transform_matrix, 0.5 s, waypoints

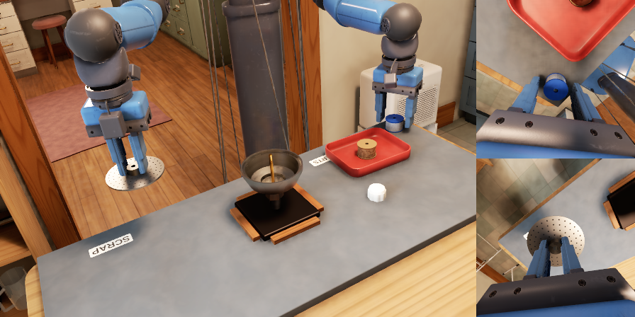R 633 -250 174, 0 0 -100, 0 100 0, 23. L 359 288 46, 0 0 -100, -63 -78 0, 57. Base. Camera 1269 -39 561, -85 -4 -53, 3 99 -13
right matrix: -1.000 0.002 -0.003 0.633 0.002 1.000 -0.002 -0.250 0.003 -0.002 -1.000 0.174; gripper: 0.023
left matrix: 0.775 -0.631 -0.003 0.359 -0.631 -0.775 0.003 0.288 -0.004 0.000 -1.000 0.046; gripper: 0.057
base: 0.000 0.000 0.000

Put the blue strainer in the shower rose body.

right matrix: -1.000 0.002 -0.002 0.633 0.002 1.000 -0.002 -0.250 0.002 -0.002 -1.000 0.175; gripper: 0.018
left matrix: 0.775 -0.632 -0.002 0.359 -0.632 -0.775 0.003 0.289 -0.003 -0.001 -1.000 0.044; gripper: 0.036
